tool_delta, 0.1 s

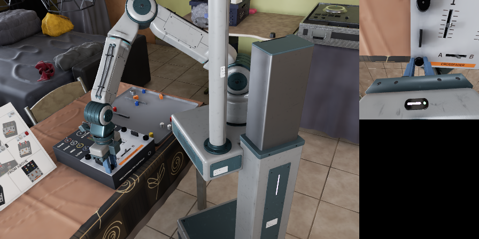R -283 752 842, 0 100 0, 42 0 91, 22. Base. Camera 842, -3 56 83, 100 6 0

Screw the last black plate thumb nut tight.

R501502500500500558478 B500500500
